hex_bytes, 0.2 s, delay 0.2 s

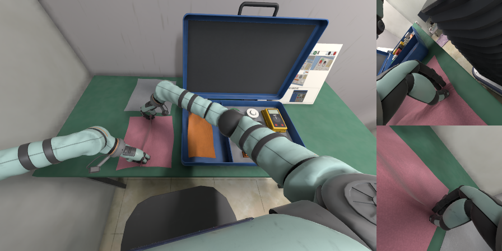R -177 533 381, -1 100 0, -100 -1 1, 6, tips 13 31 103, 18 46 105, 3 53 104. L -179 533 154, 1 100 0, -100 1 0, 6, tips 13 -30 103, 17 -48 104, 4 -50 105. Base. Head -12 49. Camera 1325, 3 84 53, 100 -3 0

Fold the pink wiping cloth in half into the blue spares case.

800800800800800800DBB8008008008008008008008008007FF7E97EC800800800A2D80A8108038007E27F87F37E57F7800800800800800
